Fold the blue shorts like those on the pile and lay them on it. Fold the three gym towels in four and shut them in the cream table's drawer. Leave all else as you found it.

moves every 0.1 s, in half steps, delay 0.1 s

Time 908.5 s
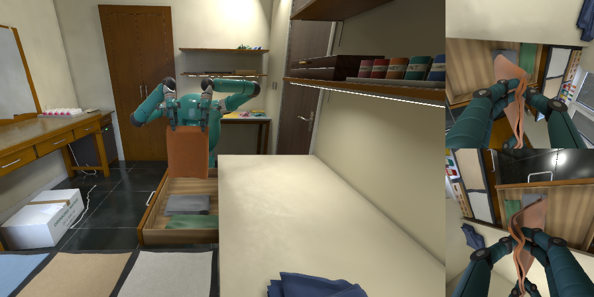C521 R442565494515586451499550587000t500490646i512508647m488507648e381566541 L477565495491586450501450413000t500507646i512492647m488492647e547524560

hold
hold
hold
hold
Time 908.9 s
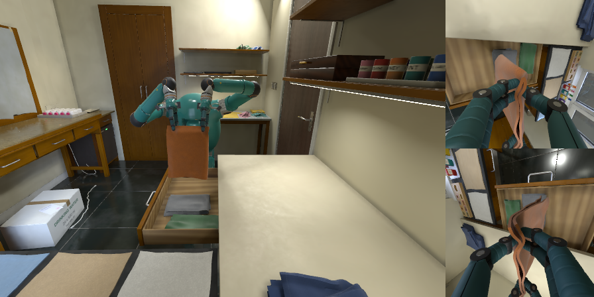C521 R442565494515586451499550587000t500490646i512508647m488507648e381566541 L477565495491586450501450413000t500507646i512492647m488492647e547524560

hold
hold
hold
hold
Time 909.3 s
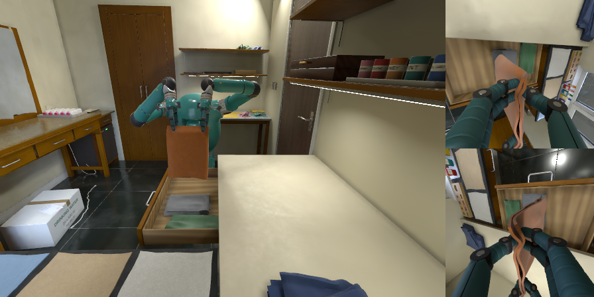C521 R442565494515586451499550587000t500490646i512508647m488507648e381566541 L477565495491586450501450413000t500507646i512492647m488492647e547524560

hold
hold
hold
hold
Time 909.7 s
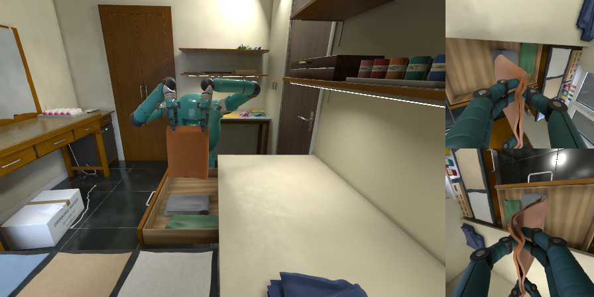C521 R442565494515586451499550587000t500490646i512508647m488507648e381566541 L477565495491586450501450413000t500507646i512492647m488492647e547524560

hold
hold
hold
hold
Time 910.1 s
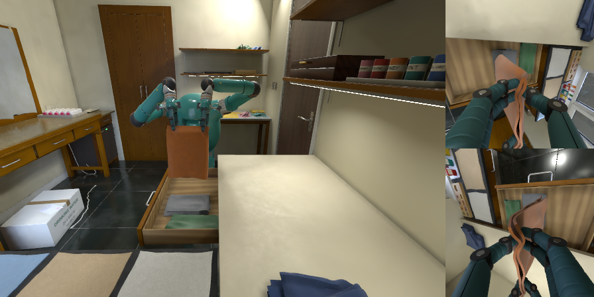C521 R442565494515586451499550587000t500490646i512508647m488507648e381566541 L477565495491586450501450413000t500507646i512492647m488492647e547524560

hold
hold
hold
hold
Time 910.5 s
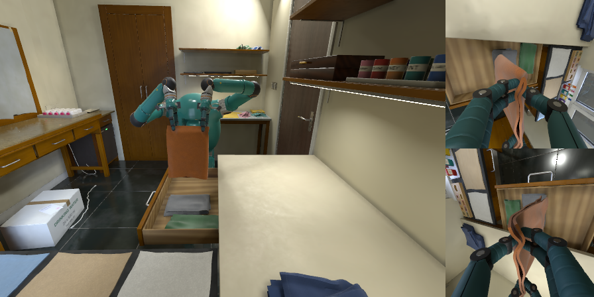C521 R442565494515586451499550587000t500490646i512508647m488507648e381566541 L477565495491586450501450413000t500507646i512492647m488492647e547524560

hold
hold
Re484480502
Re466458505
Re458446509
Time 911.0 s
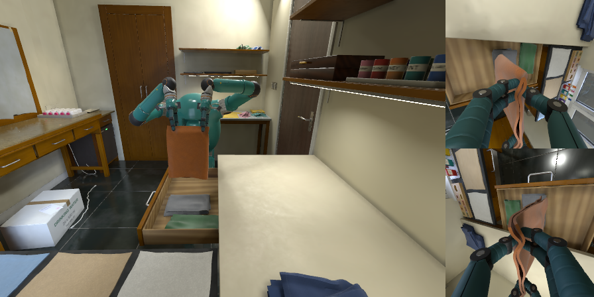C521 R442565494515586451499550587000t500490646i512508647m488507648e379564541 L477565495491586450501450413000t500507646i512492647m488492647e547524560

Re460444511
Re464444513
Re468444515
Re474440517
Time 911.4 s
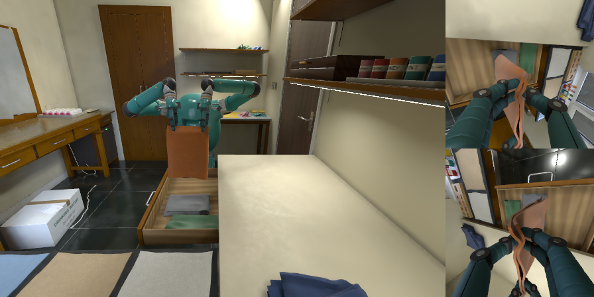C521 R442565494515586451498550587000t500490646i512508647m488507648e371552543 L477565495491586450501450413000t500507646i512492647m488492647e547524560

Re476442519
R498500500e482442520
Re486444522 Le500498500
Re489440524
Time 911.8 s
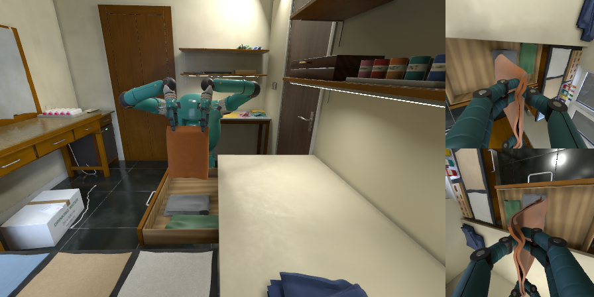C521 R442565494515586451498550587000t500490646i512508647m488507648e367540547 L477565495491586450501450413000t500507646i512492647m488492647e547524560

Re493444524
Re499448522
hold
hold
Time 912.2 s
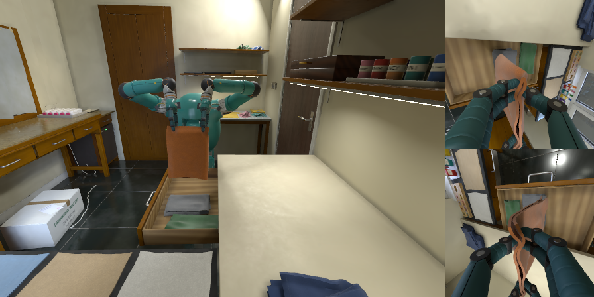C521 R442565494515586451498550587000t500490646i512508647m488507648e365527552 L477565495491586450501450413000t500507646i512492647m488492647e547524560

hold
hold
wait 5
R500512502506500500500 L500512502506500500500
R500522502514502500500 L502522502512500500500
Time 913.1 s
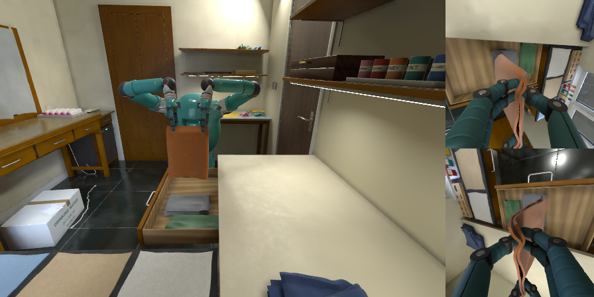C521 R442565494515586451498550587000t500490646i512508647m488507648e365527553 L477565495491586450501450413000t500507646i512492647m488492647e547523560

R500528502516502500500e508506494 L502528502516500500500
R502526502516500498500e508506494 L502528502516500500500
R502526504514500498500 L502528504514500500500
R500528504514500500500 L502528504514500500500
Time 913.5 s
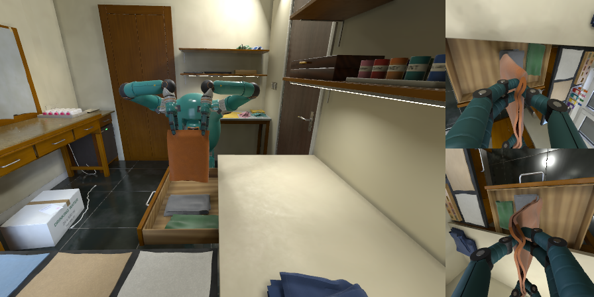C521 R442570495514590459499542591000t500491646i512508647m488507648e367528551 L477570496490590458501458409000t500507646i512492647m488492647e546526558

R500530502516500500500 L502528502516500500500
R500532500518500500500 L502532502518500500500
R500534502518500500500 L500534502516500500500
R500534502516500500500 L500534502516500500500
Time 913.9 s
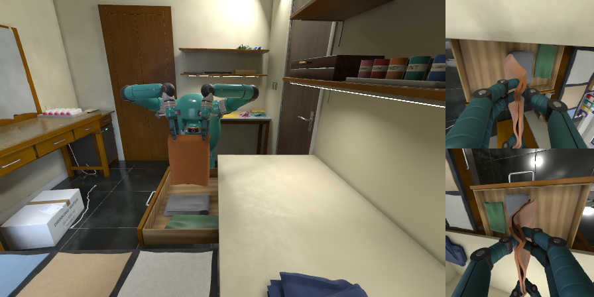C521 R442577496515595472499529596000t500491646i512509647m488507648e369532549 L477577496490595471501471404000t500507646i512492647m488492647e544529556

R500532502516500500500 L500532502516500500500
R498532502516500500500 L500532502516500500500
R500528500514500500500 L500528500514500500500e488508492
R500524500512500500500 L502524498512500500500
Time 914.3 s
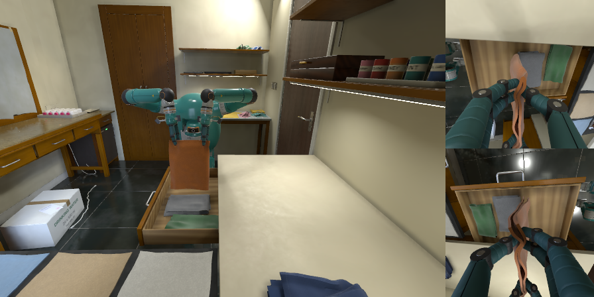C521 R442585496515598484498517599000t500491646i512509648m488507648e371536547 L477585497490598483501483402000t500507646i512492647m488492647e542533553

R500520500510500500500 L500518500512500500500
R500518498510500500500 L500520500512500500500
R500520498512502500500e512504496 L500520498510500500500
R500518500510500500500e510506496 L500518500508500500500
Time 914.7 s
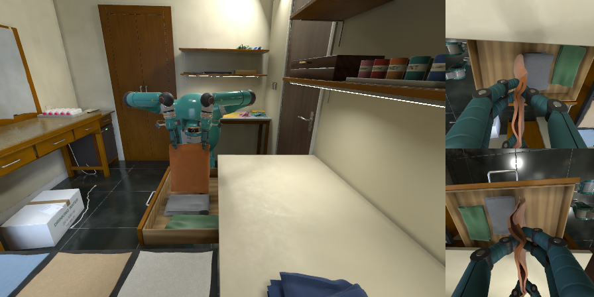C521 R442590496515599492498508600000t500491646i512509648m488507648e374540545 L477590497490599492501492400000t500507646i512492647m488492647e539535551

R500510500506500500500e506508496 L502512500506498500500
Re504502498
L500500500
hold
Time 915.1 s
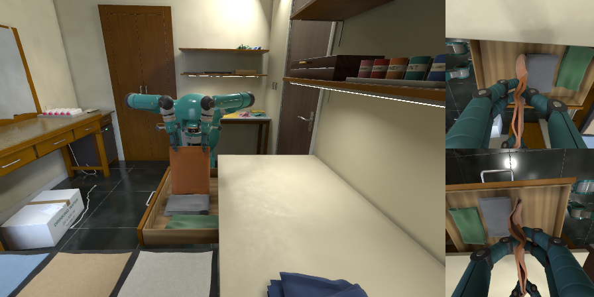C521 R442593496514599497499503600000t500491646i512509648m488507648e375541544 L477593497490599496502497400000t500507646i512492647m488492647e538537550

hold
hold
hold
hold
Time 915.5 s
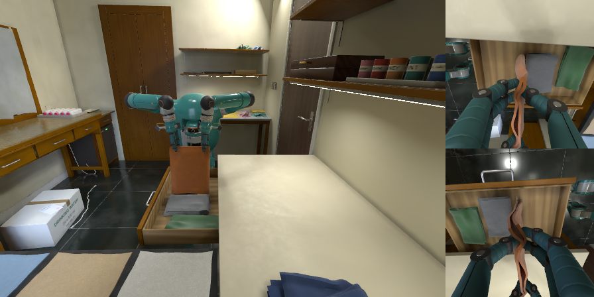C521 R443592496514599497499503600000t500491646i512509648m488507648e375540544 L477592497490599496502496400000t500507646i512492647m488492647e538537550

hold
hold
hold
hold
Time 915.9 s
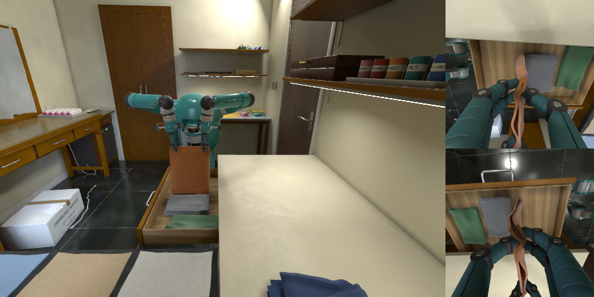C521 R443592496514599497499503600000t500491646i512509648m488507648e375540544 L477592497490599496502496400000t500507646i512492647m488492647e538537550

hold
hold
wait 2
R500508506502500500500 L500508506502500500500
R500516512504500500500 L500516512504500500500
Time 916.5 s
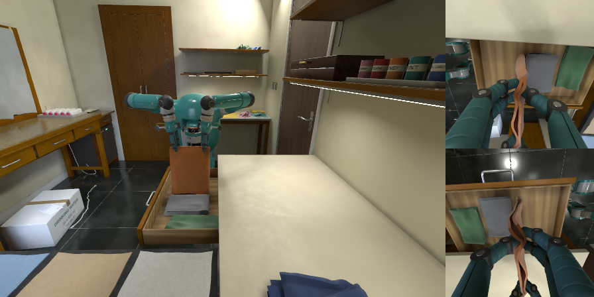C521 R442592496514599497499503600000t500491646i512509648m488507648e375540544 L477592497490599496502496400000t500507646i512492647m488492647e538537550

R498518514 L502518514504500500500
R498514512502500500500 L502514514
R500512514i500474486 L500514514502500500500
R500512514504500500500 L500514514
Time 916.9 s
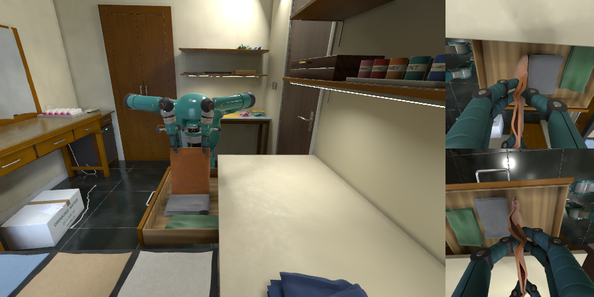C521 R442596499514599499498501600000t500491646i512509648m488507648e374542544 L477595500490599498502498400000t500507646i512492647m488492647e540538550

R498512516 L500512516502500500500
R498512520 L500512520
R499512522 L499512522
R499512522 L501512522
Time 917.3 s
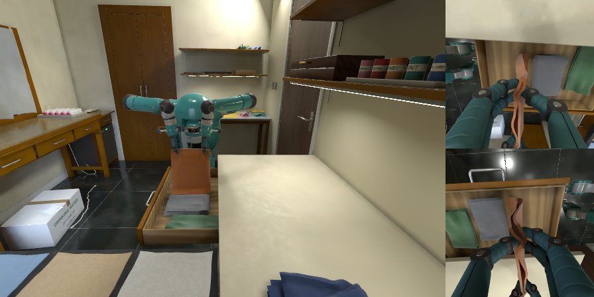C521 R442598502514599501498500600000t500491646i512509648m488507648e372543545 L477598503490599499502500400000t500507646i512492647m488492647e542539551

R499512522 L501512522
R499512522 L499512522
R499514522 L499514522e510496504
R499518524 L499518524
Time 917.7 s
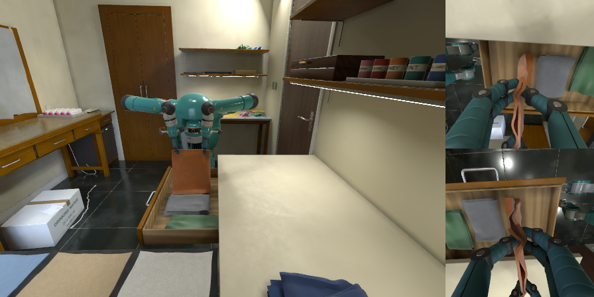C521 R442601508514599500498500600000t500491646i512509648m488507648e369544545 L477601508490599499502500400000t500507646i512492647m488492647e544540552

R499520524 L499518524
R497520524 L499520526
R497524526 L499524526
R499530528e490500504 L499528528
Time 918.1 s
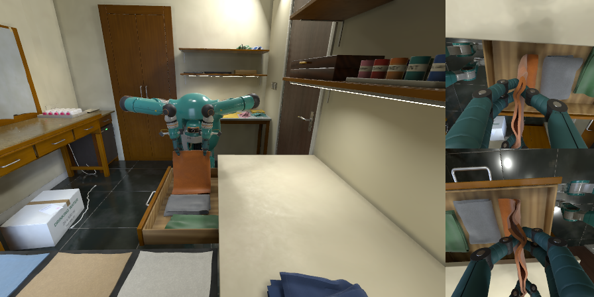C521 R442605513514599500498500600000t500491646i512509648m488507648e367545546 L477605513490599499502499400000t500507646i512492647m488492647e547540553

R499532528e492506502 L499532528
R499528528e490510502 L501532528
R499530526 L499530524502500500500
R499528522502502500500 L500526520502500500500
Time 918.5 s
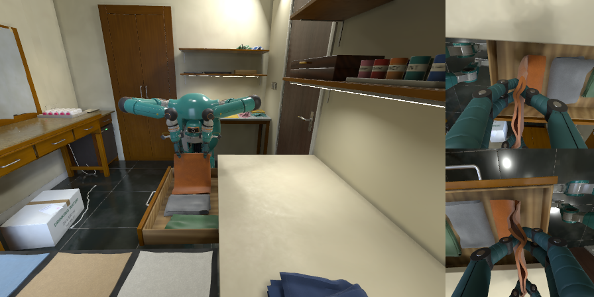C521 R442611518514599501498500600000t500491646i512509648m488507648e365547546 L477611519490599499502500400000t500507646i512492647m488492647e549543554

R498528520504502500500 L500528520504500500500
R500528520504500500500 L499528522504500500500
R500528520 L500528520504500500500
R500528520504500500500 L502528520e502506500
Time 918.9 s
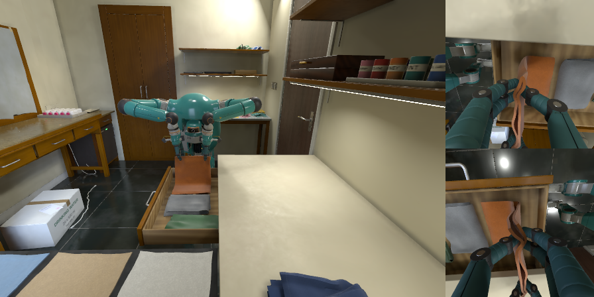C521 R442618524514599502499498600000t500491646i512509648m488507648e364550546 L477618524490599502502502400000t500507646i512492647m488492647e550545553

R500522516504500500500 L500524518504500500500
R500520514504500500500 L500518512
R500520512 L500520512504500502500
R500518510502500500500 L500520512
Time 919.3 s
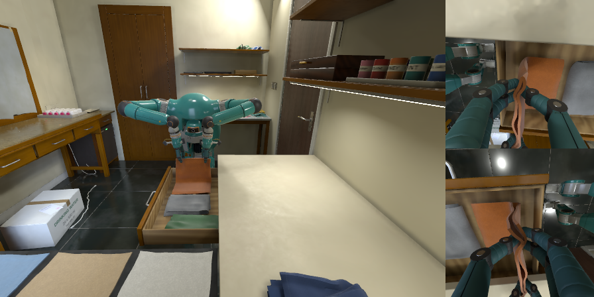C521 R442623527514599505499495600000t500491646i512509648m488507648e363552546 L477623528490599504502504400000t500507646i512492647m488492647e550547553

R500518510504500500500 L502518512504500500500
R500518510 L500516510
R498510506 L500510506
L500504502
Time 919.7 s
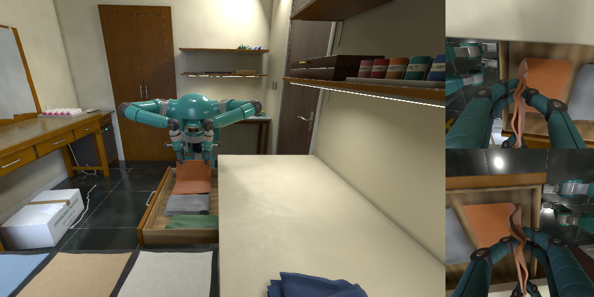C521 R442628530514599507499493600000t500491646i512509648m488507648e363555546 L477627530489599506502507400000t500507646i512492647m488492647e550549553

R500500500
hold
hold
hold
R500504490504500500500 L500506490504500500500
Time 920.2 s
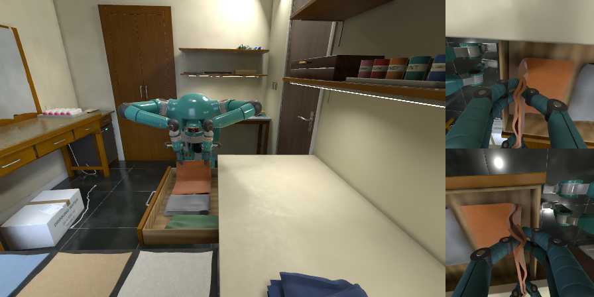C521 R442628530514599507499493600000t500491646i512509648m488507648e363555546 L477628530489599506502507400000t500507646i512492647m488492647e550550553

R498510480506500500500 L500512480506500500500
R499514474508500500500e512510494 L501514474508500500500
R499514476508500500500e514504494 L501512474508500500500
R499512476506500500500e514508494 L501512476
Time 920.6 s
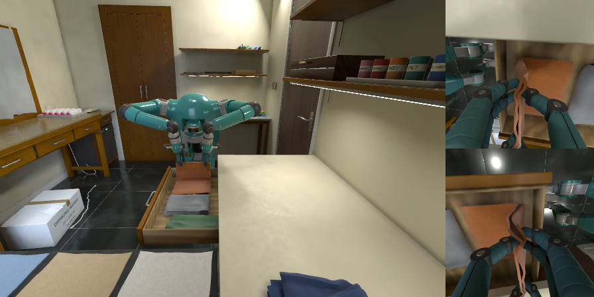C521 R442630526514598511499489599000t500492646i512509648m488507648e365557545 L477630527489599510502511401000t500507646i512492647m488492647e548552552

R499512476504500500500 L501512476504500500500
R499514476504500500500 L501516478504500500500
R499514474504500500500 L501514476504500500500
R501514476504500500500 L501514476504500500500
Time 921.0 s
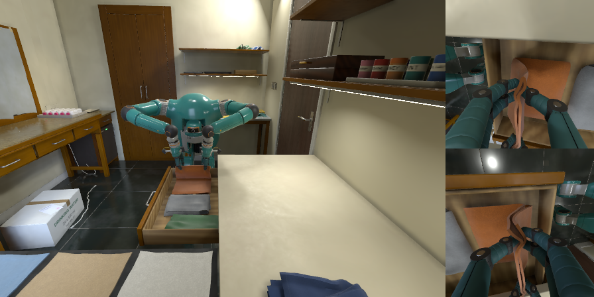C521 R442633521514598515499485599000t500492646i512509648m488507648e368559544 L476633522489598514502514401000t500507646i512492647m488492647e545555550

R501514476504500500500 L501514476504500500500
R499518474504502500500 L501516476506500500500e478510489
R499520472506502500500 L501518474506500500500
R499520472506500500500 L501520472504500500500
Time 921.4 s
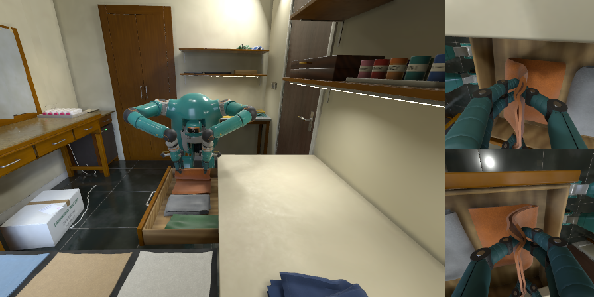C521 R442636516514597518499482598000t500492646i512509648m488507648e371563543 L476636517489598518501519402000t500506646i512492647m488492647e542558548

R501520472506500500500 L501522474506500500500
R501520472504500500500 L501520474506500500500
R499520472504500500500 L501520474506500500500
R499520474504500500500 L501520476
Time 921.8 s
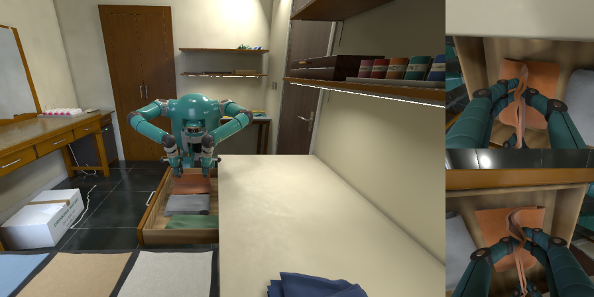C521 R442640511514596523499477597000t500492645i512509648m488508648e376567542 L476640512489597522501522403000t500506645i512491647m488492647e536563546

R501518478504500500500 L500518480502500498500
R500516480 L500516480502500498500
R500516480502500500500 L500516480502500500500
R501518478502500500500 L500516480502500500500
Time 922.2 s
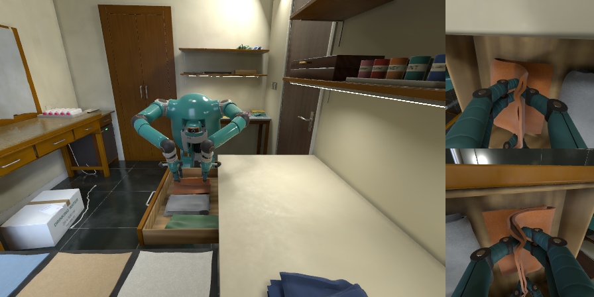C521 R442644505514596526499474597000t500492645i512509648m488508648e382571541 L476644507489596525501525403000t500506645i512491647m488492647e531567544

R500516480502500500500 L502516482502500500500
R500512484 L500514484502500500500
R498510488 L500510488
R498508488 L500508490
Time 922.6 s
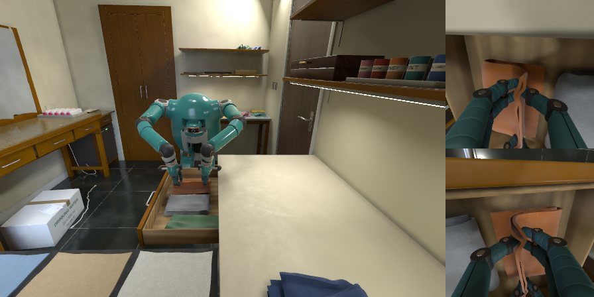C521 R442647501514595528499472596000t500492645i512509648m488508648e388574541 L476647502489596527501527404000t500506645i512491647m488492647e526570543

R500508488 L502508490
R500508490 L502510490
R498508490 L500508490
L500504494
